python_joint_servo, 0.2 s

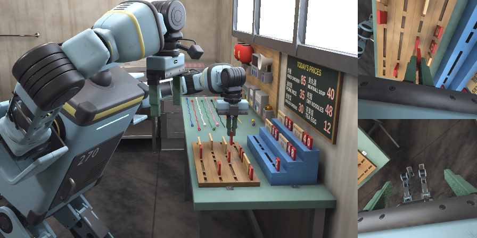R joints 160 30 -86 98 -53 106 -106, 415 -120 333, 0 0 -100, 0 -100 0, 110. L joints 125 73 -79 116 97 -102 -21, 438 379 121, 0 0 -100, 90 43 0, 7. Torso joints 335. Base. Camera 795 -901 541, -39 88 -27, 91 41 -1
right.servo_j([2.788, 0.523, -1.504, 1.707, -0.928, 1.858, -1.842])
right.gripper.move(0.110)
left.servo_j([2.179, 1.280, -1.378, 2.021, 1.690, -1.784, -0.374])
left.gripper.move(0.007)
torso.move(0.335)
base.move(0.000, 0.000, 0.000)

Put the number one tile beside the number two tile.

left.servo_j([2.162, 1.120, -1.373, 1.847, 1.643, -1.786, -0.394])
left.gripper.move(0.000)
